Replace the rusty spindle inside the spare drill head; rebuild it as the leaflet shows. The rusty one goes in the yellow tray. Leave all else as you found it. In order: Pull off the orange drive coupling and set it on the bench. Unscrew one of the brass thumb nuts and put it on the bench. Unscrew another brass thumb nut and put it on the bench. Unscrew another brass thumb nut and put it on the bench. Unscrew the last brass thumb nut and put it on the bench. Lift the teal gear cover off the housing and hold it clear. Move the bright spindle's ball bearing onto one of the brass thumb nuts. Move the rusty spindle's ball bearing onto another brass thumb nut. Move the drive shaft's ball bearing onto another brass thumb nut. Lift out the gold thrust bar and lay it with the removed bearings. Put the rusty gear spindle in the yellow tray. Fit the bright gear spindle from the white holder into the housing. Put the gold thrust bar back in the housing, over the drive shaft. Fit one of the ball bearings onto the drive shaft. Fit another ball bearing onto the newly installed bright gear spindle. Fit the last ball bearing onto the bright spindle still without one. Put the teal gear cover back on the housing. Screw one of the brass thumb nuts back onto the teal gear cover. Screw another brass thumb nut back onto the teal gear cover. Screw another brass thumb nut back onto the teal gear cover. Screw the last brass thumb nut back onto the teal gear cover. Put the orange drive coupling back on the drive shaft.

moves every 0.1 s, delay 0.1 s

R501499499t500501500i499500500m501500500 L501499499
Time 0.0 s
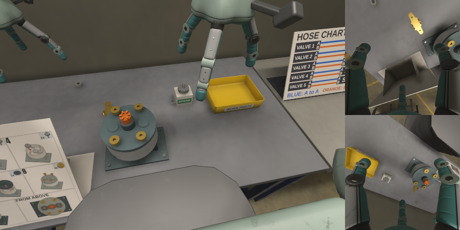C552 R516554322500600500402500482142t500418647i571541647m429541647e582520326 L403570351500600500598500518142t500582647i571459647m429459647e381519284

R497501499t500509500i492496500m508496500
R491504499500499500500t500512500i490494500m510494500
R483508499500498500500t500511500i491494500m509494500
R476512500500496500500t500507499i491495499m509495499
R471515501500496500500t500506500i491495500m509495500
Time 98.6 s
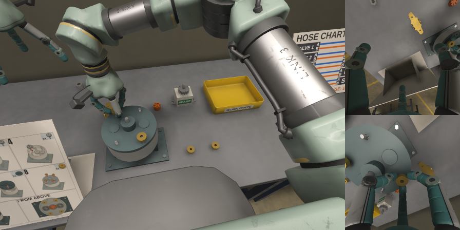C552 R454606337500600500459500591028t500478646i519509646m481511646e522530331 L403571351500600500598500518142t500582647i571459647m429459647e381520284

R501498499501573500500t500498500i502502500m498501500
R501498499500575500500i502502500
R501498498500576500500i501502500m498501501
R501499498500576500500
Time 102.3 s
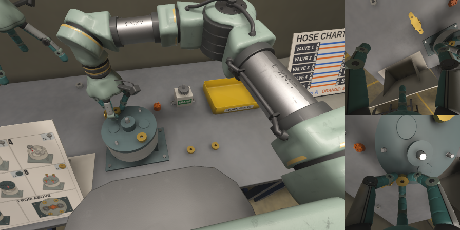C552 R453607337500600500438500421021t500481645i515511646m485509645e524542334 L403572351500600500598500518142t500582647i571459647m429459647e381520284

R502498500500427500500
R502498500500427500500i483486489
R502498500500427500500
R502498500500427500500e498495498
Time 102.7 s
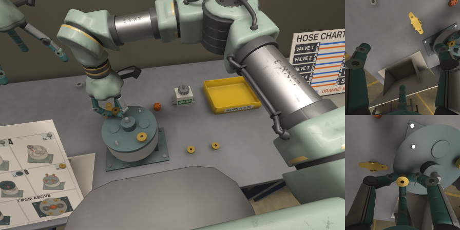C552 R454607337500600500514500401021t500481645i515511645m485509645e523538333 L403572351500600500598500518142t500582647i571459647m429459647e381520284

R501498500500427501500
R501498500500427501500
R501498500500427501500
R501498500501427500500
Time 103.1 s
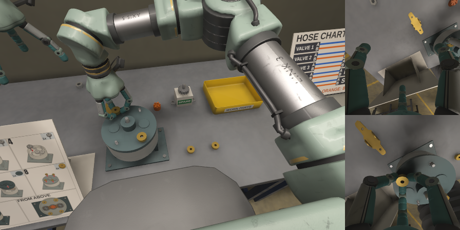C552 R454607336500600500581500441021t500481645i515511645m485509645e523536333 L403571351500600500598500518142t500582647i571459647m429459647e381520284

R501498500501426500500i484485489
R500498500501426500500
R500498500500426500500
R500498500500427500500
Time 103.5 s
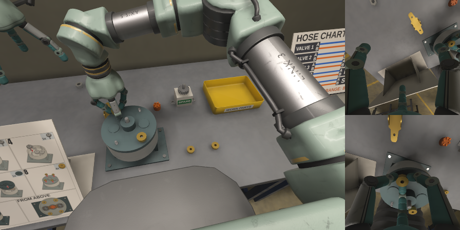C552 R454607337500600500598499519021t500481645i515510645m485509645e522533332 L403571351500600500598500518142t500582647i571459647m429459647e381520284

R500498500500427500500
R500498499500427500500
R500498499500426500500
R500499499500426500500
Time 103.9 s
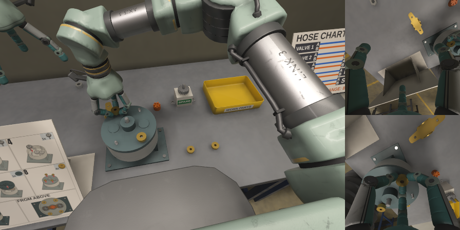C552 R454606337501600500555499584020t500481645i516509645m486509645e522531331 L403571351500600500598500518142t500582647i571459647m429459647e381520284

R500499499500426500500
R500499498500427500500i483485489m516489490
R500499498499427500500
R501498498499431500500
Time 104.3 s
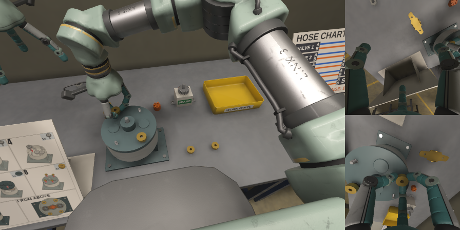C552 R454607337500600501477499597020t500481645i516509645m486509645e522530331 L403571351500600500598500518142t500582647i571459647m429459647e381520284

R501498498500449500500
R501497498500471500500
R501496498
hold
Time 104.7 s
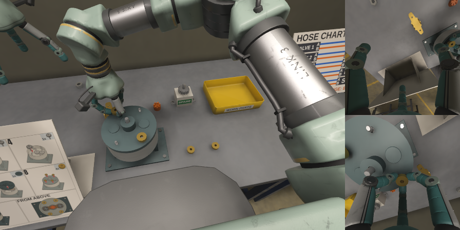C552 R454606337500600500430500572021t500480646i516509645m486509645e522529330 L403571351500600500598500518142t500582647i571459647m429459647e381520284

Rt500516492m515488490
hold
hold
R501493498
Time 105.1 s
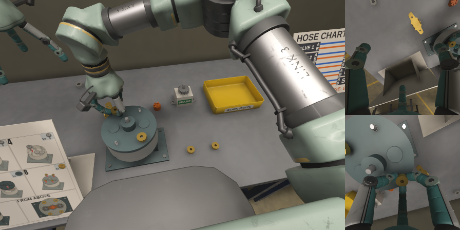C552 R453606337500600500429500571021t500480646i516509645m486508645e522529330 L403571351500600500598500518142t500582647i571459647m429459647e381520284

R502488498
R502480498
R505474498500502500500
R518469500500512501500m514488491
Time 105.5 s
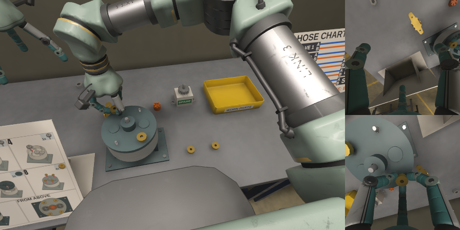C552 R454602336500600500429500571020t500480646i516508645m486508645e522526330 L403571351500600500598500518142t500582647i571459647m429459647e381520284

R534469501500525501500
R552477502500541501500
R565487502500553500500e561492509
R571494502500561500500
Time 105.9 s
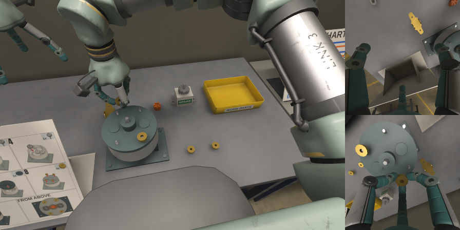C552 R464594337500600500453499588021t500480646i516508645m486508645e537520331 L403571351500600500598500518142t500582647i571459647m429459647e381520284

R573498502499564500500
R572503502499565500500
R571510501499565500500
R566522501500566500500m513488492
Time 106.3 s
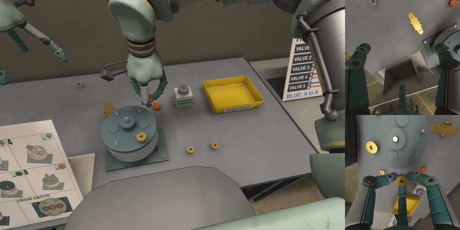C552 R487594338499600500521500598020t500480646i516508645m486508645e559521332 L403572351500600500598500518142t500582647i571459647m429459647e381520284

R560535501500566500500
R549548501500566500500
R539557500500565500500
R529564500499565500500
